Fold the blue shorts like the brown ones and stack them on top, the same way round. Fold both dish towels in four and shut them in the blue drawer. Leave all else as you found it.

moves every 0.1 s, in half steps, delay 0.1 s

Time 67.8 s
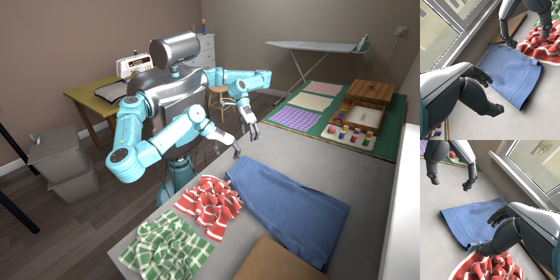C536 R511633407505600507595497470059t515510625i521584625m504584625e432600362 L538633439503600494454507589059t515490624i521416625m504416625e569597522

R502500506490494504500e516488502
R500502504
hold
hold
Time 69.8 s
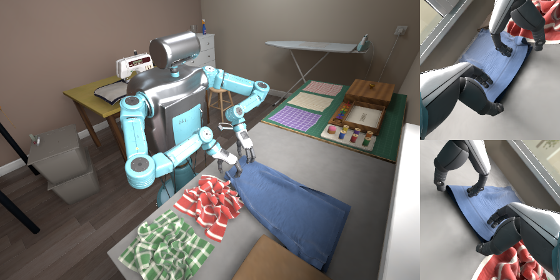C536 R513663410501600500594499466056t515511625i521582625m504582625e437614367 L534663435500600499450501587055t515488624i521418625m504418626e565613517

hold
hold
R500502500 L500502500
R500504500 L500504500
R500506500 L500506500m500499500
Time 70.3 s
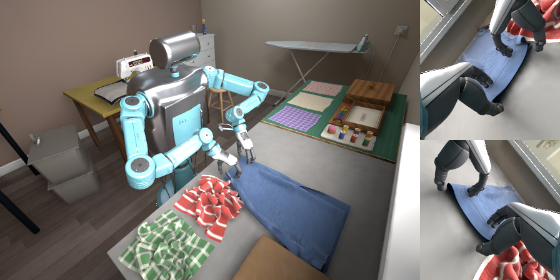C536 R513664410501600500594499466056t515511625i521582625m504582625e437614367 L534664435500600499450501587055t515488624i521418625m504418625e565614517

R500506500
R500508500m500501500 L500504502
hold
Ri500501500 L500504500i500499500
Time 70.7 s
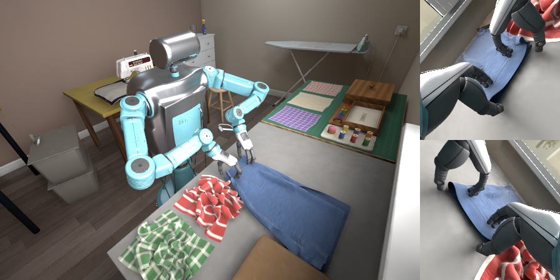C536 R513665410502600499594498466055t515511625i521582625m504582625e436615367 L534665435500600498450502587056t515488624i521418625m504417625e565614517

L502506500m500501500
hold
R500506498 Lm500501500
Rt500502499i500498500m500500501 L500506500t500498500i500502500
R502506498t501512499i500492500m500496500 L502506498t501489499i500507500m500504500
Rt500504500i500496500 Lt500496500i500504500m500505500
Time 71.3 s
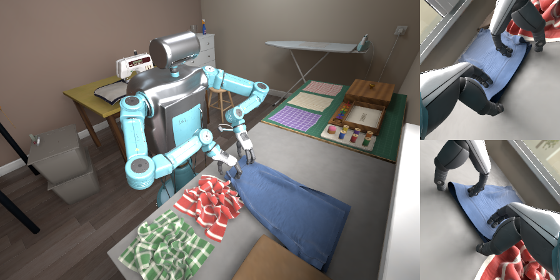C536 R513665410502600499594498466055t515512625i521582625m504582625e436615367 L534665435501600498450502587055t515488624i521418625m504417625e565614517

R502506498t500512499i500491500m500496500 L502506498t501489499i499508499
R502506500t499499500i500498500m500499500 Lt500501500i500502500m500501500
R502506500t500504499i500496499m500499500 L500506500t500498500i500502500m500501500
Rt501513497i500489498m500494499 L502506500t500489498i500509499m500505499
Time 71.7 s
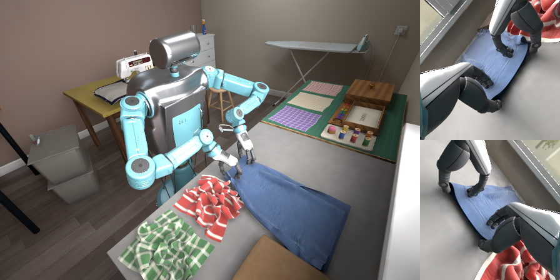C536 R514665410502600499594498466041t515522624i521577625m504578625e437615367 L535665434501600498450502587042t516479624i521423625m504421625e565614517

R502508498t500500501i500497500m500496500 L502506498t499500500i500502500m500501500
Rt500499501i500496501m500496501 Lt500499500i500505500m500504500
R500506498i500503501m500497501 L500506500m500503501
Rt501514497i500492499m500497500 L502506498t500499501i500504500
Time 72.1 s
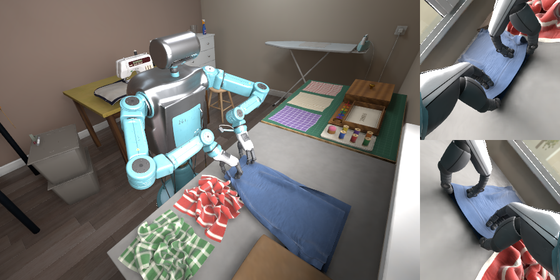C536 R515665410502600499594498466035t516524624i521573625m504574624e437615367 L535665434501600498450502587038t515477624i521425625m505423624e565614517

R502508498t503531490i499481495m500491497 Li500505500m500504501
Rt504540483i499473491m500487496 Lt500497500m500504500
R500506498t503531485i499475491m500487496 L500508500t500497500i500505500m500504500
Rt502519491i499481493m500490498 L502508500t500496500i500505500m500505500
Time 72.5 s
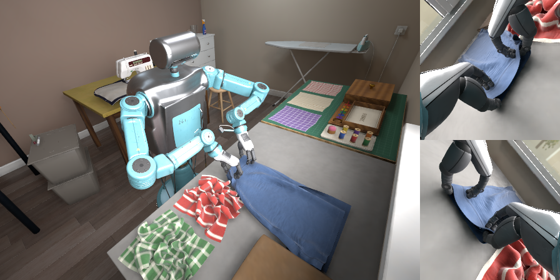C536 R516665410502600500594498466003t518546618i521562623m504567623e437615367 L535665433501600498450502587034t515476624i522428625m505426625e565614517

R500506498t502515493 L502506500i500505500
R500508496t502517491i499479492m501492498 L502506500t500496500i500506500m500509500
R502508496t502516492i500479492m501492498 L502508500i499506500m499505500
R502508494t503519490i500477491m501491497 L502508500t500496500i499507500m499505500
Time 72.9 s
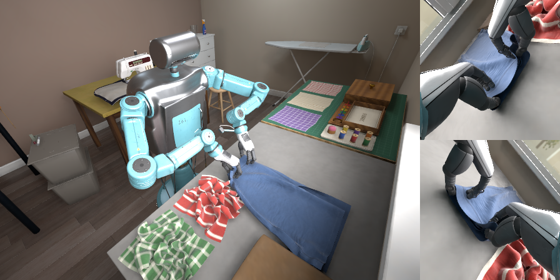C536 R516665410502600500594498466000t517549618i519562624m504562623e438615368 L535665433501600498450502587027t515472624i522431626m505429625e565614516

Rt503518491i501478491 L502508500t500496500i499507499m500505500
R502508494t503521489i501476490m500490497 L502508500i500506499m500505500
Rt504522488i502475490 Lt500496500i500503499m500506500
R502508498t502523487i498475489m500491497 L502508502t500496500m500506500
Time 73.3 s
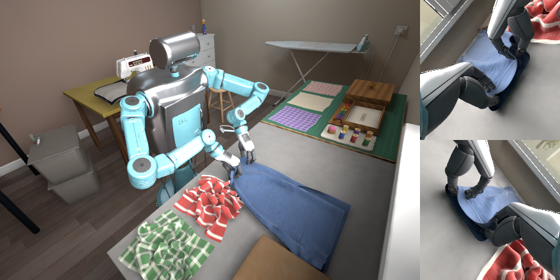C536 R516665409502600500594498466000t518549618i522562625m505560623e438615368 L536665432501600498450502587018t516468624i521436626m504435626e564614516

Rt501524486i495475489m500491496 L502508500t499496500m500501500
R502508498i496474488 L502508500t499495500
R502508496t504524486 L502508500t499495500m500500499
Rt503525485m501491496 Lt499494500
